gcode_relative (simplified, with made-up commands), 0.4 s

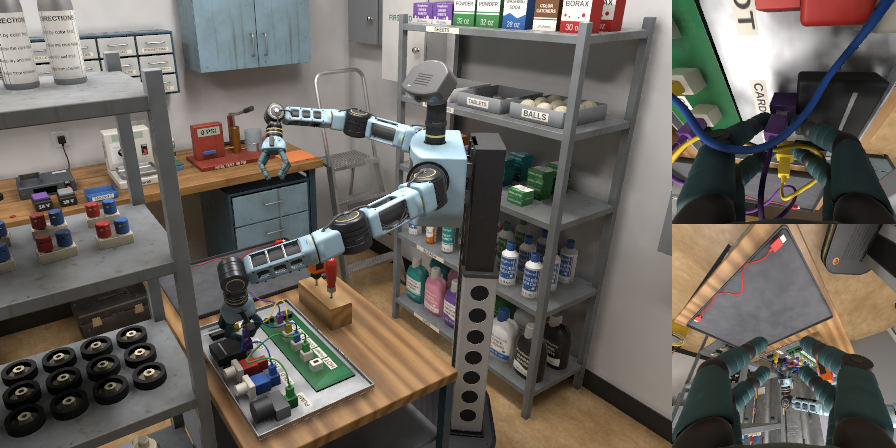R 595 -106 284, -8 55 -83, -100 -8 4, 33, tips 18 -25 131, 19 24 131, -19 24 131, -19 -24 131. L 546 497 55, 9 -32 -94, 79 61 -13, 14, tips 18 10 127, 19 -20 132, -19 -15 131, -19 15 130. Base. Camera 109 1639 884, 14 -90 -40, -99 -14 -2

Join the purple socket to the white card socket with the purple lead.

T1 G91 G1 X-0.3 Y-0.7 Z-0.1 A0.0 B0.0 C0.0 S32.0
T2 G91 G1 X-0.3 Y-0.7 Z0.3 A0.0 B0.0 C0.0 S30.4
T2 M100 (thumb) 1.0 6.7 1.7
T2 M100 (ring) 0.0 1.9 0.6
